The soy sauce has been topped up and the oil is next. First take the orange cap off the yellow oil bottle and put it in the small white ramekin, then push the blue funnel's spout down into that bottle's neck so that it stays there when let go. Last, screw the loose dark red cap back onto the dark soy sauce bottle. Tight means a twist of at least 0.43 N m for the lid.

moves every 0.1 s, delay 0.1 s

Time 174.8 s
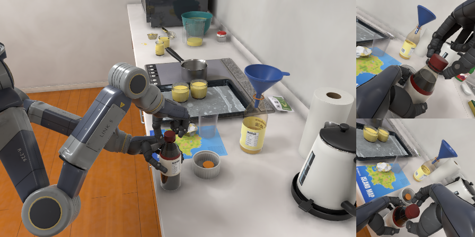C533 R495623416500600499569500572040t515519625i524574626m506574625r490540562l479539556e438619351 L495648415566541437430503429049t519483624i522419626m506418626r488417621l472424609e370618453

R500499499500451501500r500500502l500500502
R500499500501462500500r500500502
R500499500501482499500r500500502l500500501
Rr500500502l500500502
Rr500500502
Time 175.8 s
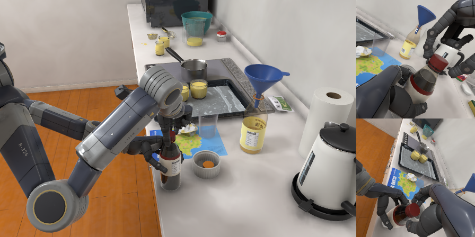C533 R495623416501600500523500597039t515520624i524574626m506574625r490540566l478539560e443614350 L495648415566541437430503429049t519483624i522419626m506418626r488417621l472424609e370618453

R499500500
hold
hold
R498500500t500504500i500497500m500498500
R497500501t501513498i499493499m500494499r500500498l501501498
R497500500t500502500i500498500m500499500r500501500l501500500
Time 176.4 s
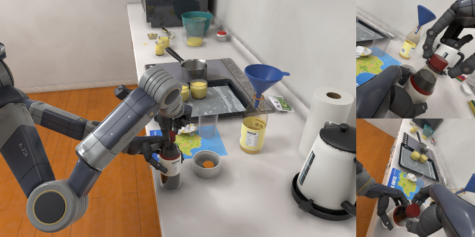C533 R495623416501600500523500597036t515522624i524572626m506573625r490540566l478539560e443614350 L495648415566541437430503429049t519483624i522419626m506418626r488417621l472424609e370618453

Rt501516496i499491498m500491497r500500499l500500499
Rt502523493i499487497m500487496r500500497l500500497
Rt503528489i498484495m500485494r500500497l501500497
Rt504536483i498480493m499481492r500500497l501501497
Rt504537482m499481492r500500497l501501498
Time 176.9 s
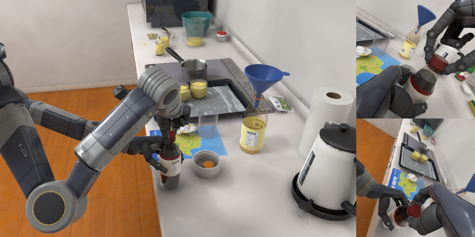C533 R494623416501600500523500597023t516530623i524567625m506568624r490540562l479539557e443615350 L495648415566541437430503429049t519483624i522419626m506418626r488417621l472424609e370618453

Rt505538481i497478492m499478491l500500498
Rr500500497l500500498
Rt505538481l500500498
hold
R500500500500502500500r500501498l500501498
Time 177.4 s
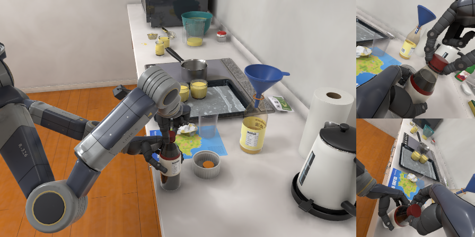C533 R494623416501600500523500597022t515530623i524567625m505567625r490540559l479540553e443615350 L495648415566541437430503429049t519483624i522419626m506418626r488417621l472424609e370618453

R500500500500510501500e496501497
R499500500500518501500
R499500500500522500500r499501499l500501499
R500500500500523500500
R500500499500523500500t511539480i497480493r499501499e493513509
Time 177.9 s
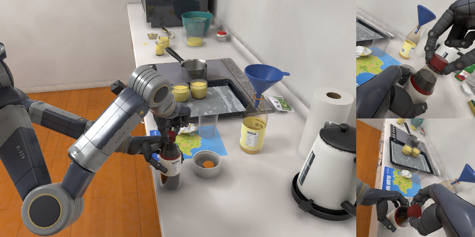C533 R494623416500600500548500588021t509530623i524565624m505569625r490541557l478541551e439617350 L495648415566541436430503429049t519483624i522419626m506418626r488417621l472424609e370618453

R500500499500522500500
R500499499500514500500t517539480i496482493m500476489r500501499
hold
hold
R500500499499512500500t519539479m497475488r500501500
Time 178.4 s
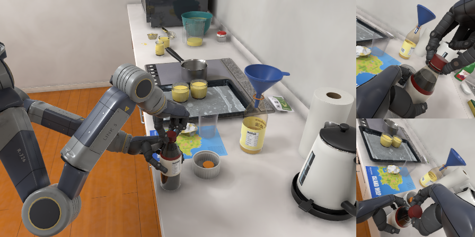C533 R494623417500600501568500573021t507531622i524563624m509570625r490542556l478542551e438621353 L496648415565541436429503429049t520483624i522419626m506418626r488417621l472424609e370618453

R500500499499521500500
R500500499500515500500t520540479
hold
Rt522540479m494473488
hold
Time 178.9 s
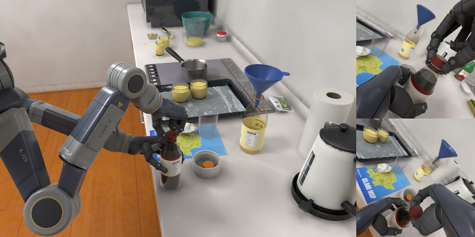C533 R494623417500600501581500559020t506531622i524562624m511570625r490543556l478542551e438622354 L496648415565541436429503430049t519483624i523419626m506418626r488417621l472424609e370618453

Rt519532486i497488496m496479491
R501500497499499500500t507511497i499496499m502491497
R502500497499496500500t499499500i500501500m505500500
R502500497499494500500t499498500i500502500m504502500
R501500497500494500500t500498500i500503500m503503500
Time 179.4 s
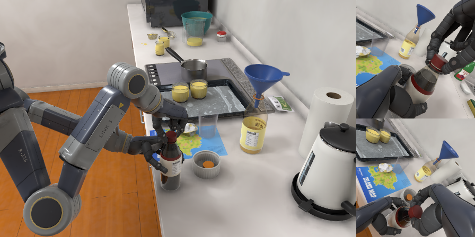C533 R494623417500600500577500563023t506529623i525563624m509571626r490543556l478542551e438621354 L496648415565541436429503429049t520483624i523419626m506418626r488417621l472424609e371617453

R501500497500494500500t501497500i500504500m502504500
R500500498500493500500t504490501i499510501m499507500r500498504l500498504
R500499499500493500500t506492501i499511500m497504499r500499503l500499503
R500500499500491500500t506495501i498509500m496499499r500498507l501498506
R500500500500482500500t505499501i499501500m497496500r500500504l501499504
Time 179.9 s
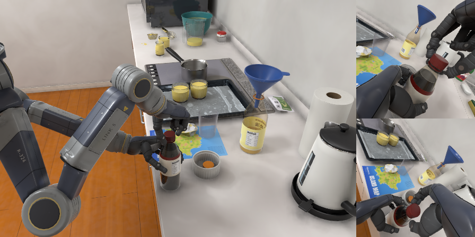C533 R495623416500600501569500572041t511520624i524575625m509578625r490542559l478540554e438621353 L495648415566541437430503429049t520483624i522419626m506418626r488417621l472424609e370618453

R500500500500472500500r500500504l500500503
R500500500500467500500i500497500r500500502l500500502
R500500500500469500500t501500500r500500502
R500499500500481500500
R499499500r500499501l501500501
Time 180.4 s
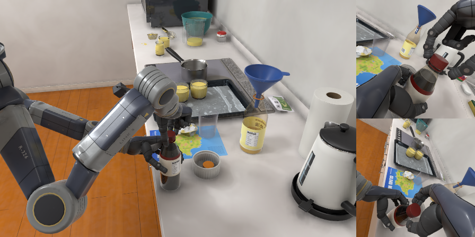C533 R495623416499600500525500597040t515520624i523574625m507574625r490541564l478539559e443616352 L495648415566541437430503429049t520483624i522419626m506418626r488417621l472424609e370618453

Rr500499501
hold
Rt500504500i500497500m500496500r500500501
R500500500t500505500i500496500m500495500
R500500501t500508500i500493500m500492500
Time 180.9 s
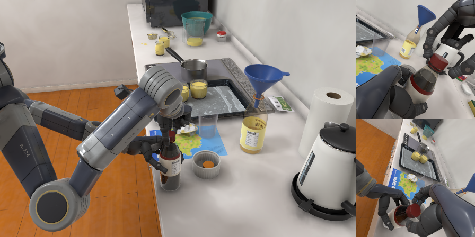C533 R495623416499600500523500597036t515521624i523573625m507572625r490540566l479539559e443616352 L495648415566541437430503429049t520483624i522419626m506418626r488417621l472424609e370618453

Rt500511500i500489500m500489500
R500500500t500507500i501492500m500499499
Rt501512496i499497498m499495497r500500499l500500499
Rt504531487i498488495m499486493r500500497l500500498
Rt506545475i497478491m499477489l500500497
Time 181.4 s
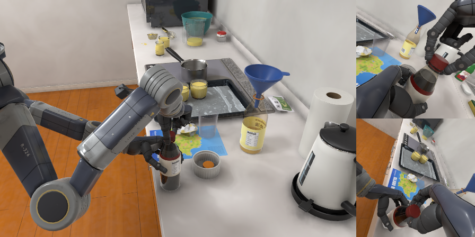C533 R495623416499600500523500597024t515528624i524568625m506568625r490540566l479539559e443616352 L495648415566541437430503429049t520483624i522419626m506418626r488417621l472424609e370618453

Ri497476491m499476488r500500497
Rt506544475i496474490m498474488r500500497l501501497
Rr500500497
Rr500500497l501501498
Rr500500497l500500498
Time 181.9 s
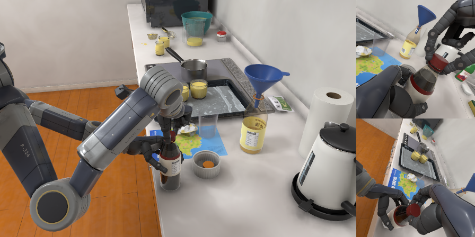C533 R495623416499600500523500597021t515530624i525567625m504566625r490540561l479540555e443616352 L495648415566541437430503429049t520483624i522419626m506418626r488417621l472424609e370618453

R500500500500502500500
R500500500500512499500t507545474r500501497l500500498
R499500500500522499500e489508497
R499500499500526500500
R499500499500527500500r499501499l500501499
